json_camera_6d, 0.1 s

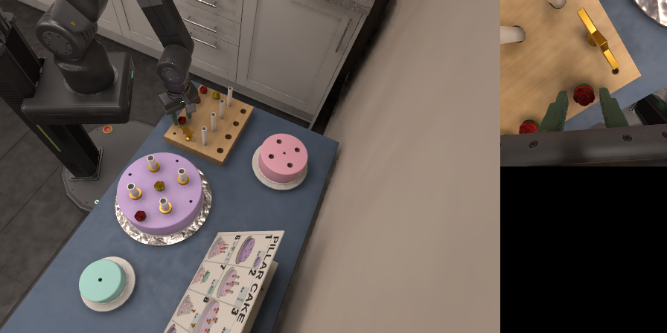R -222 -159 979, -11 47 88, -81 47 -35, 40. Base. Camera 869, 11 -47 -88
{"arm": {"position": [-0.222, -0.159, 0.979], "rotation": [0.581, 0.746, -0.325, -0.807, 0.475, -0.353], "gripper": 0.040}, "base": [0.000, 0.000, 0.000]}

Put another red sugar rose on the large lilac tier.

{"arm": {"position": [-0.223, -0.155, 0.986], "rotation": [0.581, 0.745, -0.327, -0.807, 0.476, -0.350], "gripper": 0.040}, "base": [0.000, 0.000, 0.000]}
